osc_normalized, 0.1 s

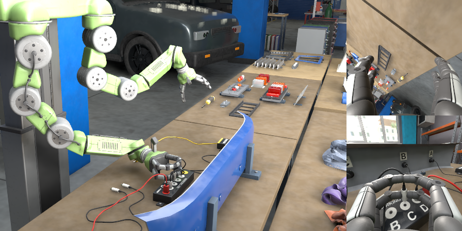R 553 -62 83, 88 -47 1, -47 -88 -3, 0, tips 19 -6 130, 18 4 130, -18 10 129, -18 -11 129. L 351 664 178, 28 50 -82, -80 -35 -49, 126, tips 18 74 147, 18 -74 147, -18 -74 147, -18 74 147. Base. Camera 1043 -1250 705, -37 88 -31, 92 40 2

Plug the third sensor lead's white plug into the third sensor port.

[0.004, 0.004, -0.016, 0.000, 0.000, 0.000, 1.00, 0.000, 0.000, 0.000, 0.000, 0.000, 0.000, 0.000, 0.000, 0.000, 0.000, 0.000, 0.000, 0.000, 0.000, 0.000, 0.000, 0.000, 0.000, -1.00, 0.000, 0.000, 0.000, 0.000, 0.000, 0.000, 0.000, 0.000, 0.000, 0.000, 0.000, 0.000, 0.000, 0.000, 0.000]
